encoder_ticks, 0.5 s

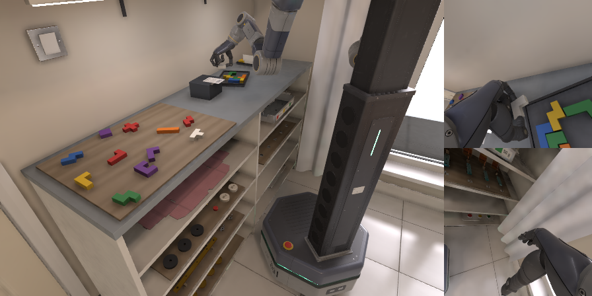R joints -24 17 143 51 25 -59 -136, 220 -331 625, -1 0 -100, 100 1 -1, 96, tips 15 -12 123, 21 106 124, 4 106 125, -13 107 122, -28 104 102. L joints 15 25 -14 83 -30 -95 68, 512 351 960, 1 1 -100, -25 -97 -1, 21, tips 16 -22 107, 17 -71 108, 6 -45 63, -10 -43 55, -22 -42 51. Torso joints 717. Base. Camera -729 612 1327, 81 -16 -56, -22 -98 -4
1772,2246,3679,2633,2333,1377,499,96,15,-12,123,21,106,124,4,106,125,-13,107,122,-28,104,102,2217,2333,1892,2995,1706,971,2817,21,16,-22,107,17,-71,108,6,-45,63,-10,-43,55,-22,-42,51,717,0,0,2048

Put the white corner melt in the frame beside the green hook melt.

1772,2246,3679,2633,2333,1376,499,96,15,-12,123,21,106,124,4,106,125,-13,107,122,-28,104,102,2088,2470,1869,2717,1744,1070,2938,6,17,-29,104,18,-63,105,6,-45,63,-10,-44,55,-22,-42,50,717,0,0,2048
